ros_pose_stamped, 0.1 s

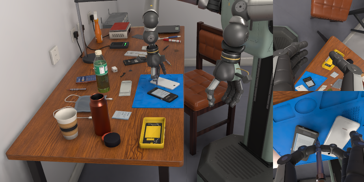R 442 -240 59, -7 6 -100, -68 -74 0, 5, tips 0 -13 129, 23 81 144, 0 10 131, -23 81 144. L 472 291 216, 18 0 -98, 98 -2 18, 52, tips 0 36 145, 23 -34 146, 0 -34 146, -23 -34 146. Base. Camera 1056 971 770, -33 -80 -49, -90 42 -8
right_pose: {position: {x: 0.4422, y: -0.2395, z: 0.0590}, orientation: {x: -0.931, y: 0.362, z: 0.043, w: 0.018}}
right_gripper: {position: 0.0051}
right_thumb: {thumb_x: 0.0000, thumb_y: -0.0129, thumb_z: 0.1288}
right_index: {index_x: 0.0230, index_y: 0.0810, index_z: 0.1443}
right_middle: {middle_x: 0.0000, middle_y: 0.0099, middle_z: 0.1306}
right_ring: {ring_x: -0.0230, ring_y: 0.0810, ring_z: 0.1443}
left_pose: {position: {x: 0.4721, y: 0.2913, z: 0.2162}, orientation: {x: 0.709, y: 0.699, z: 0.067, w: 0.063}}
left_gripper: {position: 0.0525}
left_thumb: {thumb_x: 0.0000, thumb_y: 0.0359, thumb_z: 0.1452}
left_index: {index_x: 0.0230, index_y: -0.0342, index_z: 0.1464}
left_middle: {middle_x: 0.0000, middle_y: -0.0343, middle_z: 0.1465}
left_ring: {ring_x: -0.0230, ring_y: -0.0345, ring_z: 0.1462}
base: {forward: 0.0000, left: 0.0000, turn_left: 0.000}

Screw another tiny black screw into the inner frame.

right_pose: {position: {x: 0.4403, y: -0.2385, z: 0.0573}, orientation: {x: -0.808, y: 0.587, z: 0.041, w: 0.026}}
right_gripper: {position: 0.0000}
right_thumb: {thumb_x: 0.0000, thumb_y: 0.0090, thumb_z: 0.1120}
right_index: {index_x: 0.0230, index_y: 0.0815, index_z: 0.1439}
right_middle: {middle_x: 0.0000, middle_y: -0.0232, middle_z: 0.0978}
right_ring: {ring_x: -0.0230, ring_y: 0.0815, ring_z: 0.1439}
left_pose: {position: {x: 0.4721, y: 0.2911, z: 0.2162}, orientation: {x: 0.709, y: 0.699, z: 0.067, w: 0.063}}
left_gripper: {position: 0.0523}
left_thumb: {thumb_x: 0.0000, thumb_y: 0.0360, thumb_z: 0.1451}
left_index: {index_x: 0.0230, index_y: -0.0343, index_z: 0.1463}
left_middle: {middle_x: 0.0000, middle_y: -0.0340, middle_z: 0.1466}
left_ring: {ring_x: -0.0230, ring_y: -0.0343, ring_z: 0.1467}
base: {forward: 0.0001, left: 0.0000, turn_left: 0.000}
